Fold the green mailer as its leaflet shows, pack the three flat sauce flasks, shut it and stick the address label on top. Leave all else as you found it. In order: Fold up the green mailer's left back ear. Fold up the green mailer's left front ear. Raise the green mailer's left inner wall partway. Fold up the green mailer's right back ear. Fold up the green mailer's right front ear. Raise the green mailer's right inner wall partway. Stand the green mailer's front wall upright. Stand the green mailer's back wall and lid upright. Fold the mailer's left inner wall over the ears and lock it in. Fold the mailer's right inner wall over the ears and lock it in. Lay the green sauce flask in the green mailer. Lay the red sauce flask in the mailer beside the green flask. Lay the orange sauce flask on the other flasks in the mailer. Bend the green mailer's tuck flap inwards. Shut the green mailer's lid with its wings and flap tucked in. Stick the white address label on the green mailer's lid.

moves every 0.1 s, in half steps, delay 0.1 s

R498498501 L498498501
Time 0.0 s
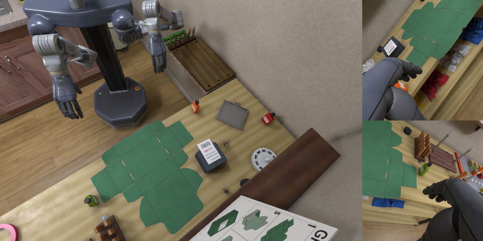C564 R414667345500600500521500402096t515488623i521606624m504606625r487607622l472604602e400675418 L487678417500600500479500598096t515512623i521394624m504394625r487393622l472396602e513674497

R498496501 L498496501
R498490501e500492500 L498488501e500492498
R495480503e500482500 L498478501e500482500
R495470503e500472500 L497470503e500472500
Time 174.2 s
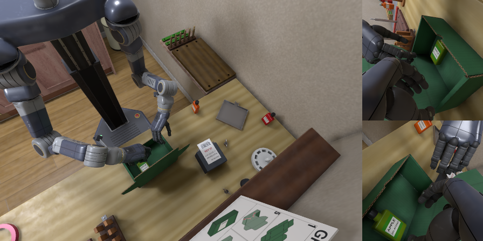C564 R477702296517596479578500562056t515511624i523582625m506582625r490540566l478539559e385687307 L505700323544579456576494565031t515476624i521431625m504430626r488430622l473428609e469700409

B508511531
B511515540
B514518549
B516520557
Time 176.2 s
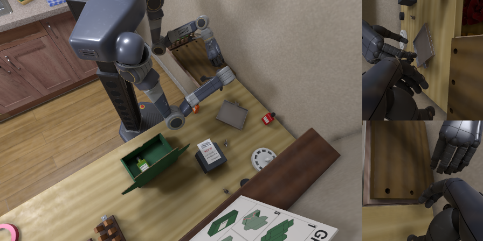C564 R581702409527596499501500600056t515511624i523582625m506582625r490540566l478539559e514687343 L578700447562579506498495600031t515476624i521431625m504430626r488430622l473428609e487701473

hold
hold
R507498487508512502500t500498500i500502500m500502500 B500500500
R520500478516526504500t500491500i500510500m500510500
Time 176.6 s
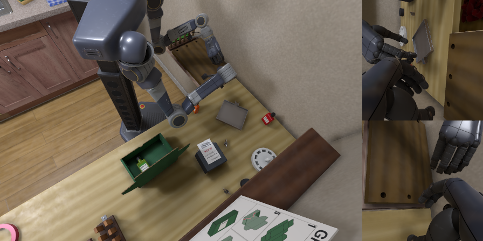C564 R582702409527596501504498600056t515511624i523583625m506582625r490540566l478539559e515687344 L577700448562579506497495600031t515476624i521431625m504430626r488430622l473428609e487700474

R533502467524540504500
R541502457530552505500
R545502451532556506500
R542502453534556506500
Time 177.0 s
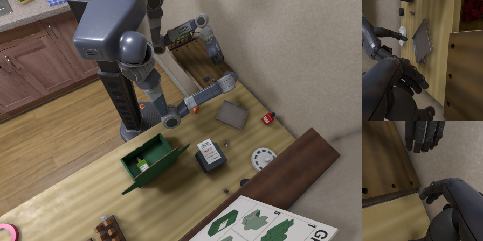C564 R591703401525596512539479590074t515503624i523592626m506592625r490540566l478539559e506692345 L578700448561579506496495600031t515476624i521431625m504430626r488430622l473428609e487700474

R542502453534558506500
R544502453534558506500
R544502453532558506500
R544504453532556506500
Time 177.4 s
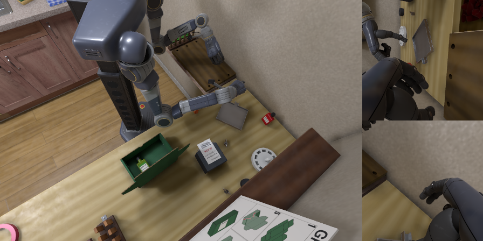C564 R601703391528593525573463557075t515502624i523592625m506592625r490540566l478539559e499696349 L578700448562579506496495600031t515476624i521431625m504430626r488430622l473428609e487700474

R542504455534556506500
R542502455534558506500
R542502455534558506500
R542504455533558508500
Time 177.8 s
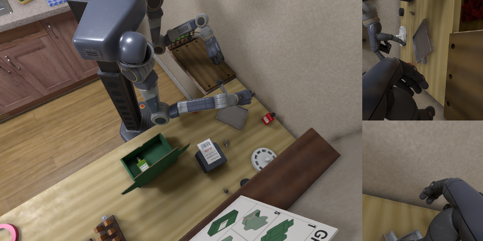C564 R611704381536587534590458510075t515502624i523592625m506592625r490540566l478539559e496697353 L578700448562579507496495600031t515476624i521431625m504430626r488430622l473428609e487700474

R541504457533556508500
R541502457532556506500
R542502455532558506500
R541502457534560506500
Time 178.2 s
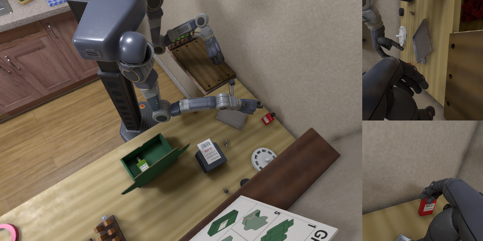C564 R621705371547580537586467462075t515502624i523592625m506592625r490540566l478539559e499697357 L578700448562579507496494600031t515476624i521431625m504430626r488430622l473428609e487700474

R543500457534558506500
R543500457534558506500
R543502457534558506500
R541502459531556508500e556474516
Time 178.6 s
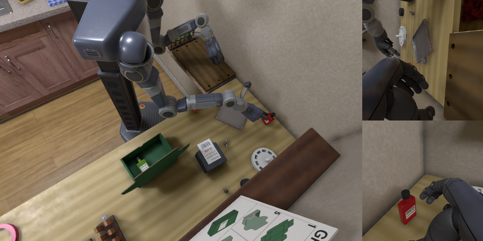C564 R631706361559573534562486423075t515502624i523592625m506592625r490540566l478539559e508694362 L578700448562579507496495600031t515476624i521431625m504430626r488430622l473428609e487700474

R531500466525546506500
R520498476520534503500
R509498488510518502500
R501498496502506500500
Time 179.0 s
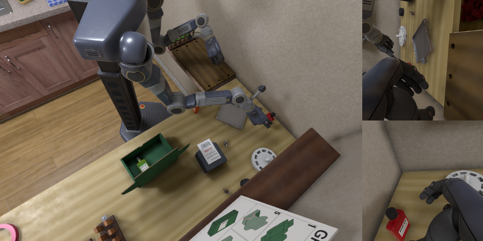C564 R637706356565571528540500408075t515502624i523592625m506592625r490540566l478539559e516690364 L578700448562579507496495600031t515476624i521431625m504430626r488430622l473428609e487701474

R498498500
hold
R500500500
R507506504
R515516508
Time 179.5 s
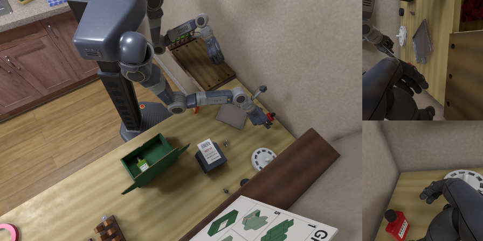C564 R638706356565571528540500408075t515502624i523592625m506592625r490540566l478539559e517689364 L578700448562579506496495600031t515476624i521431625m504430626r488430622l473428609e487701474

R526526512
R535534517
R535534517
R532532514
